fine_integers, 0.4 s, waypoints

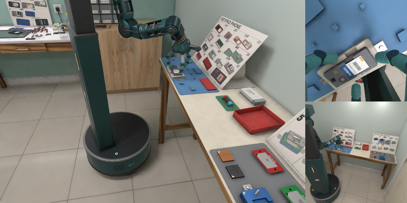R 314 -278 45, 0 0 -100, -99 -10 0, 72, tips 0 -43 146, 39 22 148, -39 22 148. Base. Camera -272 -1011 482, 40 70 -59, 87 -49 2
31435,-27766,4546,23337,-21017,16,7176,0,-4294,14647,3895,2249,14785,-3864,2231,14785,0,0,0

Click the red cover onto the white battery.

37659,-42972,4987,18537,-25368,52,7802,0,-4756,15233,4049,2345,15210,-4052,2347,15208,1,1,4
